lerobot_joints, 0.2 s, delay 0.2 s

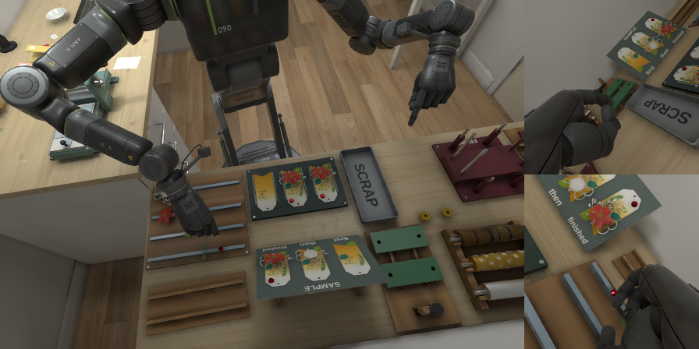R joints 79 58 -106 107 41 -39 56, 479 -231 47, 4 1 -100, 95 32 4, 13, tips 18 27 106, 17 67 108, 6 44 74, -10 41 66, -21 39 59. L joints 1 37 31 114 74 -85 -33, 391 383 163, 23 -16 -96, -80 54 -28, 0, tips 33 -78 94, 29 -110 122, 6 -40 64, -10 -38 59, -22 -38 55. Torso joints 375. Base. Camera 786 -104 747, -50 6 -86, 28 96 -9
{"right_j1.pos": 79.0, "right_j2.pos": 58.2, "right_j3.pos": -106.3, "right_j4.pos": 107.5, "right_j5.pos": 41.0, "right_j6.pos": -38.9, "right_j7.pos": 56.2, "right_grip.pos": 14, "right_thumb_x.pos": 17.6, "right_thumb_y.pos": 26.9, "right_thumb_z.pos": 105.9, "right_index_x.pos": 17.3, "right_index_y.pos": 66.6, "right_index_z.pos": 108.2, "right_middle_x.pos": 6.3, "right_middle_y.pos": 43.7, "right_middle_z.pos": 74.3, "right_ring_x.pos": -9.7, "right_ring_y.pos": 40.6, "right_ring_z.pos": 65.9, "right_little_x.pos": -21.5, "right_little_y.pos": 39.3, "right_little_z.pos": 59.2, "left_j1.pos": 0.7, "left_j2.pos": 37.4, "left_j3.pos": 31.0, "left_j4.pos": 114.2, "left_j5.pos": 74.4, "left_j6.pos": -85.1, "left_j7.pos": -32.6, "left_grip.pos": 0, "left_thumb_x.pos": 32.9, "left_thumb_y.pos": -77.6, "left_thumb_z.pos": 94.1, "left_index_x.pos": 29.0, "left_index_y.pos": -109.8, "left_index_z.pos": 121.5, "left_middle_x.pos": 5.7, "left_middle_y.pos": -39.9, "left_middle_z.pos": 64.1, "left_ring_x.pos": -9.8, "left_ring_y.pos": -38.1, "left_ring_z.pos": 58.9, "left_little_x.pos": -21.9, "left_little_y.pos": -37.6, "left_little_z.pos": 54.8, "t1.pos": 374.8, "forward.pos": 0.0, "left.pos": 0.0, "turn_left.pos": 0.0}

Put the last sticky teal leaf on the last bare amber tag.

{"right_j1.pos": 79.9, "right_j2.pos": 61.8, "right_j3.pos": -109.7, "right_j4.pos": 102.5, "right_j5.pos": 49.1, "right_j6.pos": -28.9, "right_j7.pos": 42.9, "right_grip.pos": 14, "right_thumb_x.pos": 17.5, "right_thumb_y.pos": 26.5, "right_thumb_z.pos": 105.9, "right_index_x.pos": 17.3, "right_index_y.pos": 66.9, "right_index_z.pos": 108.2, "right_middle_x.pos": 6.3, "right_middle_y.pos": 43.8, "right_middle_z.pos": 74.5, "right_ring_x.pos": -9.7, "right_ring_y.pos": 40.6, "right_ring_z.pos": 65.9, "right_little_x.pos": -20.9, "right_little_y.pos": 38.9, "right_little_z.pos": 59.6, "left_j1.pos": 0.7, "left_j2.pos": 37.4, "left_j3.pos": 31.0, "left_j4.pos": 114.2, "left_j5.pos": 74.4, "left_j6.pos": -85.1, "left_j7.pos": -32.5, "left_grip.pos": 0, "left_thumb_x.pos": 32.9, "left_thumb_y.pos": -77.6, "left_thumb_z.pos": 94.1, "left_index_x.pos": 29.2, "left_index_y.pos": -109.4, "left_index_z.pos": 121.2, "left_middle_x.pos": 5.8, "left_middle_y.pos": -39.9, "left_middle_z.pos": 64.4, "left_ring_x.pos": -9.8, "left_ring_y.pos": -38.1, "left_ring_z.pos": 58.9, "left_little_x.pos": -21.7, "left_little_y.pos": -37.7, "left_little_z.pos": 54.9, "t1.pos": 374.8, "forward.pos": 0.1, "left.pos": 0.0, "turn_left.pos": 0.0}
